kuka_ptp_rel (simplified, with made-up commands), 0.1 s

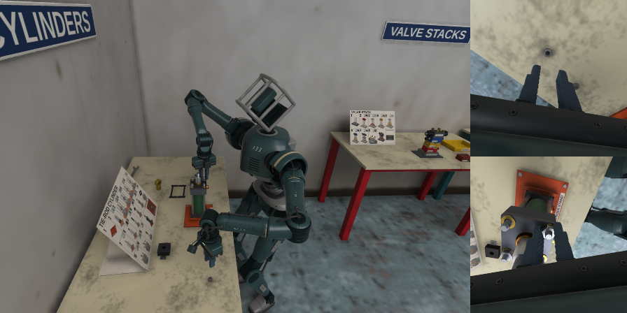R joints 130 26 -117 123 -62 67 168, 331 -76 225, 0 0 -100, -100 -6 0, 17. L joints 81 60 -85 98 85 -88 -134, 467 318 113, -1 0 -100, 14 -99 0, 25. Torso joints 389. Base. Camera 746 962 967, -43 -76 -48, -88 47 5

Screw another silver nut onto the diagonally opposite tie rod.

R: PTP_REL {A1 -0.01, A2 0.03, A3 -0.02, A4 -0.02, A5 0.06, A6 -0.02, A7 0.16}
R: GRIP(23.5)
